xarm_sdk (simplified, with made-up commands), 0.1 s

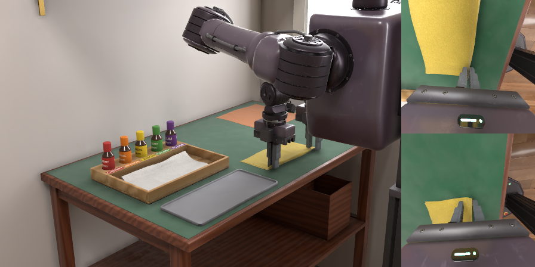R 339 -299 17, -1 0 -100, -100 4 1, 21. L 349 -95 17, 0 1 -100, -100 4 0, 4. Base. Camera -445 1079 598, 64 -70 -33, -74 -67 -3
right.set_servo_cartesian([339.0, -298.6, 16.8, 179.7, -0.1, -92.4])
right.set_gripper_position(165)
left.set_servo_cartesian([349.1, -94.7, 17.5, 180.0, 0.6, -92.4])
left.set_gripper_position(34)
base.move(0.0, 0.0, 0.0)

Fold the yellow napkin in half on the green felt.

right.set_servo_cartesian([339.1, -298.3, 17.0, 179.7, -0.2, -92.4])
right.set_gripper_position(203)
left.set_servo_cartesian([349.1, -95.3, 17.9, 179.9, 0.5, -92.4])
left.set_gripper_position(169)
base.move(0.0, -0.1, 0.0)
